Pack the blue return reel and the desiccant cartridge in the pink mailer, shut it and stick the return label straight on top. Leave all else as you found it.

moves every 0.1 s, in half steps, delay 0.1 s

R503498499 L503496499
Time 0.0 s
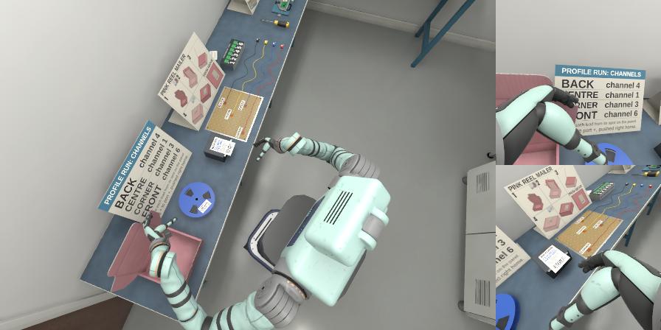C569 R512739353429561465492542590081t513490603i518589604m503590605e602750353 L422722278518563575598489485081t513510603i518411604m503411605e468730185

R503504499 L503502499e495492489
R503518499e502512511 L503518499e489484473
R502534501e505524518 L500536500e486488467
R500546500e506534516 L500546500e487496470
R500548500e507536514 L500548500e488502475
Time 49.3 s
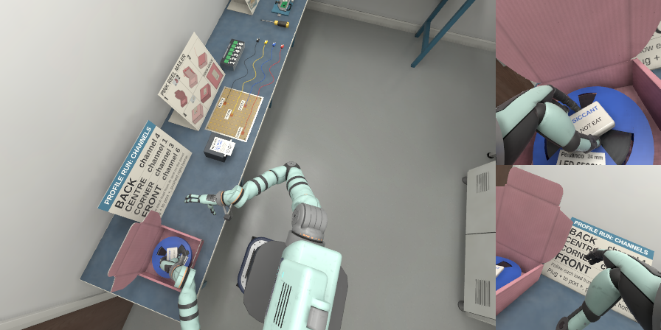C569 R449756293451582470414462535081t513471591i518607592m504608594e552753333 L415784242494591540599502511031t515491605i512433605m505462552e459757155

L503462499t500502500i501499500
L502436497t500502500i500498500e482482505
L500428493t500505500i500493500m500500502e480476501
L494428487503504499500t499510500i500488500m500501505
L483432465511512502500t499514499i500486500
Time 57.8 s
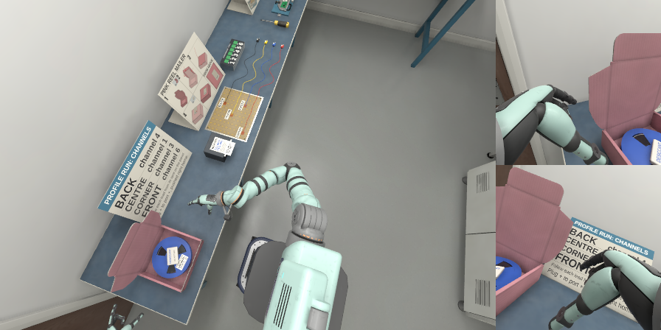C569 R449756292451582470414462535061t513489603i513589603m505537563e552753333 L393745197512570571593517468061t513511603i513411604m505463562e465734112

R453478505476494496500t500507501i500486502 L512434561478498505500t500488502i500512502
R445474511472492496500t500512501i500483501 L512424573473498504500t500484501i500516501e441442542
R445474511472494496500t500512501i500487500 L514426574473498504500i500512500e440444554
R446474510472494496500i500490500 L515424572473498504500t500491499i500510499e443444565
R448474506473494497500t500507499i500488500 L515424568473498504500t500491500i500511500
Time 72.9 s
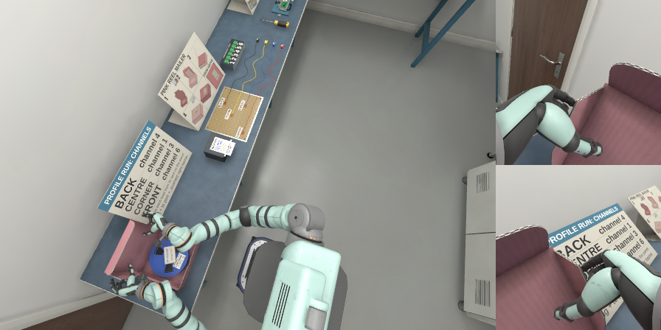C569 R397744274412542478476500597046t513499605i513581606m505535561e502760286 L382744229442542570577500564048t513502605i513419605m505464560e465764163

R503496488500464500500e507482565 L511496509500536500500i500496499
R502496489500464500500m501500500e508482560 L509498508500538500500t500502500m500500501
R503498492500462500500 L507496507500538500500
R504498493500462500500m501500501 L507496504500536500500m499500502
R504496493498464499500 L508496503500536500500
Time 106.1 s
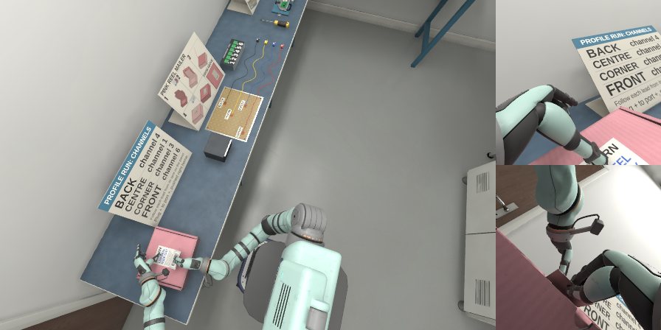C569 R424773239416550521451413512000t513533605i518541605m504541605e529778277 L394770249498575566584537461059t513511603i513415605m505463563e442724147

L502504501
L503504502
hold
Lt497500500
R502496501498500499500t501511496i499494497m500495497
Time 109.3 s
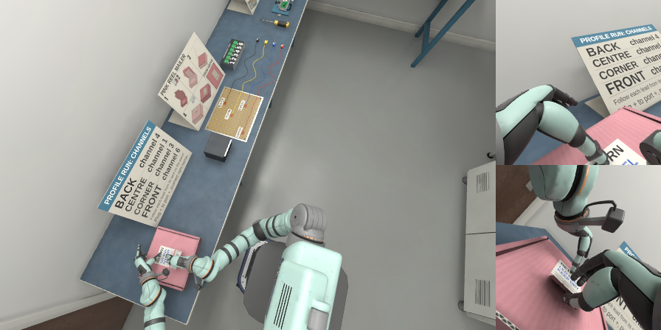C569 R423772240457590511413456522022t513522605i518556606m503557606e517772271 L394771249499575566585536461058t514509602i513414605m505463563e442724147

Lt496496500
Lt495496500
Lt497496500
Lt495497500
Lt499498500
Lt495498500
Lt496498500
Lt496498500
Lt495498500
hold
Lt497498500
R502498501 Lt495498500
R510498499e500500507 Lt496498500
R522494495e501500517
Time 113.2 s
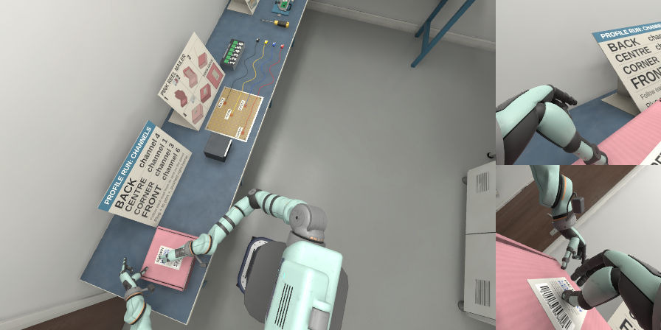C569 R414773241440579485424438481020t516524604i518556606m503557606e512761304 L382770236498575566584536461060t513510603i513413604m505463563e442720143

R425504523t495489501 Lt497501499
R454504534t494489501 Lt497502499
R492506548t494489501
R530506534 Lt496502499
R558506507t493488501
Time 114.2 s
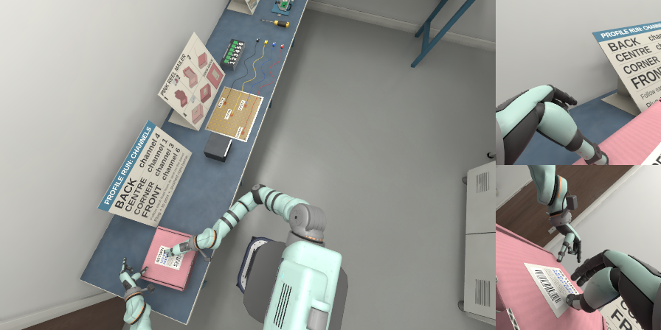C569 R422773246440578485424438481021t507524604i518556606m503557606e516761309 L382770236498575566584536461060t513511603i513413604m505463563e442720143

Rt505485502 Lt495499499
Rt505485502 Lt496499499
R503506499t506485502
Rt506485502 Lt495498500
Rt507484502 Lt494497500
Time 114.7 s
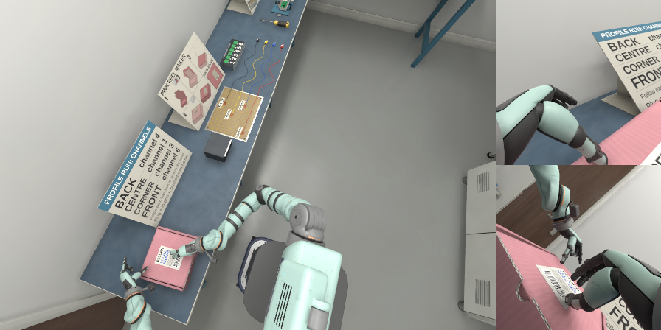C569 R426773245440579485424438481021t510523604i518556606m503557606e520764310 L382771236498575566585536461060t513511602i513413604m505463563e442720143

R501504498t507483502i500502500m500501500 L503500499t495496500
R501488498t508476500i500507500m500506500 L503484499t497496500
R503470499498500499500t508469498i500512500m500512500 L502462497
R512458518493502496500t505466495i500516500m500516500 L518454483499500502500t501501501
R527454539488504492500t500477495i500518499m500518499 L542460465497500505500t502503501
R540460553486504488500t497493499i500519499m500518499e524474554 L557468454496498507500t501504501e520472437
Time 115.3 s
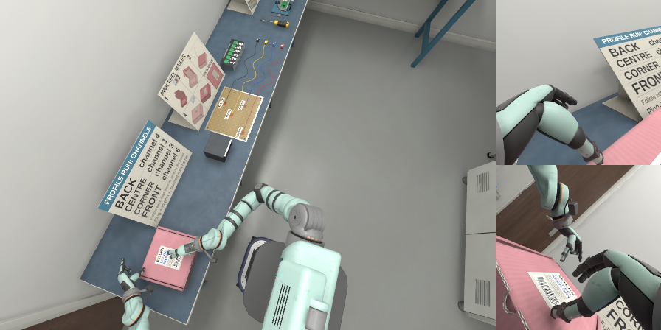C569 R427768247441579484422439483059t518496604i518567606m503567606e520762312 L383765234498576565584537461056t510507602i513413604m505463563e442715139

R545464563484504487500t497500501i500514499m500517500 L563474448494498506500t499502500e525474437
R542468566483504486500t497503502 L564480446493498503500t501501500e529478438
R542470566481504485500t497503501i500505499 L562482445493498503500e532478440
R541472568483506486500 L561484444494498506500t502500500e537476440
R541470568483506486500 L562482445494498506500e540474443
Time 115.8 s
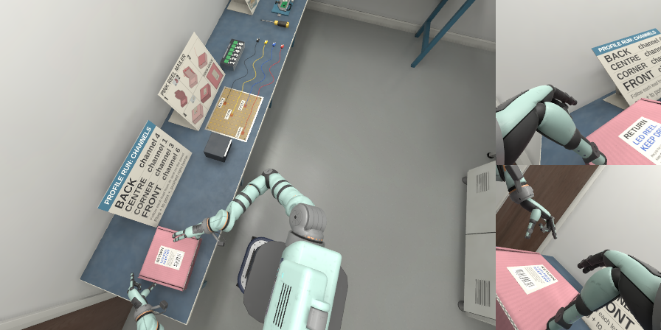C569 R438758263451583473415448495081t514488603i518588605m503589606e530754328 L399759220492579561583539461060t512510603i513413604m505463563e450709121

R542470566483504486500 L562482445495498504500
R542472564483504486500 L562482445495498504500
R529480543488504490500 L562482445492498504500
L562482445492498504500
L561482444495498504500
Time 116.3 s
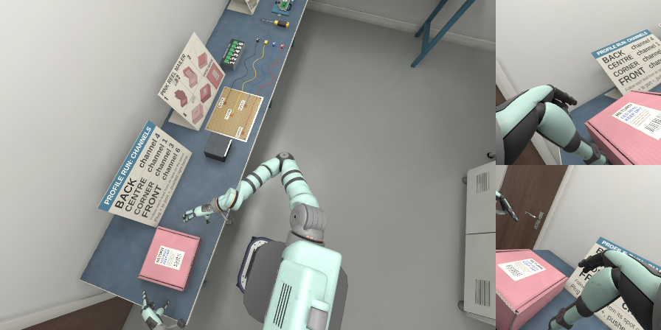C569 R448752279459583463409458506081t513490603i518590604m503590606e543740341 L415754205486582556582541461060t513510603i513413604m505463563e463701106

L558482445495498504500
L541488463
L519494486497500501500
hold
hold
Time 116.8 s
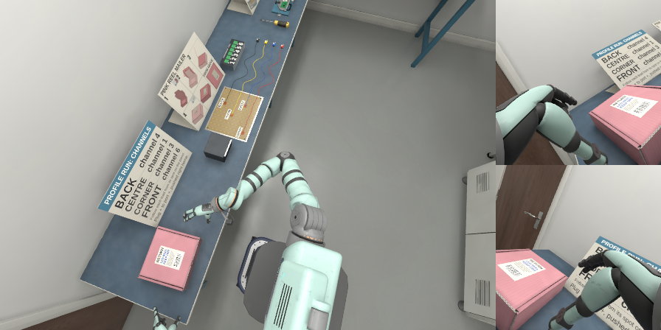C569 R448752279459584463409459506081t513490603i518590604m503590606e543740341 L427751194482583552582542461060t513510603i513413604m505463563e475694098

hold
L503498499
R506496499
R507496497
hold
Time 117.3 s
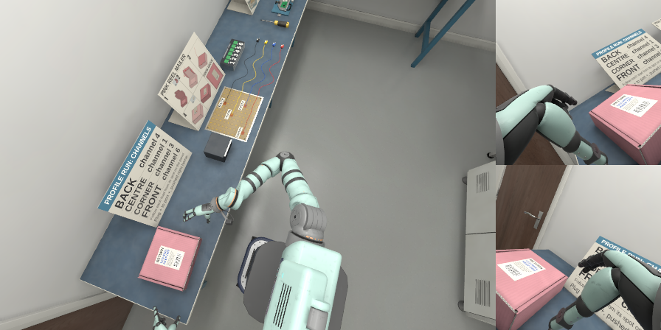C569 R448752279459584463409459506081t513490603i518590604m503590606e543740341 L427751194483584552582542460060t513510603i513413604m505463563e475694098

hold
hold
hold
hold
hold
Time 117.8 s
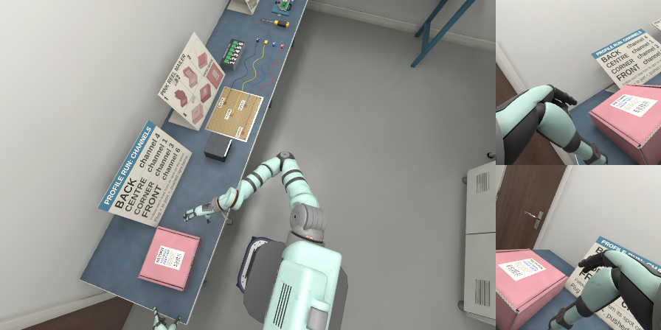C569 R449752279459584463409459506081t513490603i518590604m503590606e543740341 L427751194483584552582542460060t513510603i513413604m505463563e475694098

hold
hold
hold
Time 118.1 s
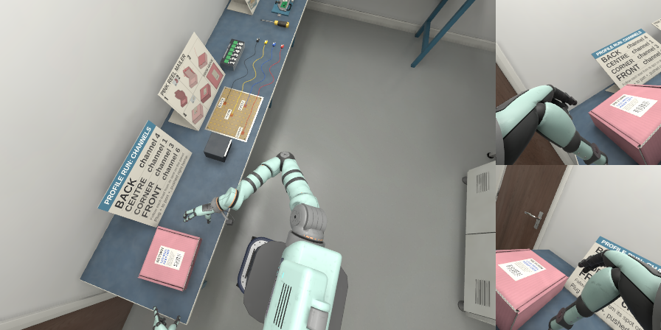C569 R449752279459584463409459506081t513490603i518590604m503590606e543740341 L427751194483584552582542460060t513510603i513413604m505463563e475694098

hold
hold
hold
hold
hold
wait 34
done
